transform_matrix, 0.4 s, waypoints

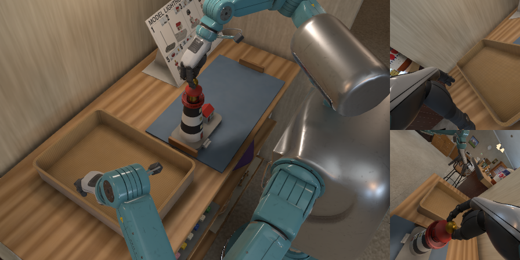R 481 -24 278, -2 -1 -100, 26 97 -1, 0, tips 0 37 124, 30 60 125, 6 44 70. L 443 422 247, 0 0 -100, -100 0 0, 96, tips 15 12 123, 21 -106 124, 4 -106 125. Base. Camera 85 646 975, 32 -56 -77, -84 -53 4
right matrix: -0.966 0.258 -0.020 0.481 0.258 0.966 -0.009 -0.024 0.017 -0.014 -1.000 0.278; gripper: 0.000; thumb: 0.000 0.037 0.124; index: 0.030 0.060 0.125; middle: 0.006 0.044 0.070
left matrix: 0.000 -1.000 0.000 0.443 -1.000 0.000 0.000 0.422 0.000 0.000 -1.000 0.247; gripper: 0.096; thumb: 0.015 0.012 0.123; index: 0.021 -0.106 0.124; middle: 0.004 -0.106 0.125
base: 0.000 0.000 0.000

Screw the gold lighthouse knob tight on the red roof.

right thumb: 0.010 0.040 0.123; index: 0.023 0.055 0.123; middle: 0.006 0.044 0.069
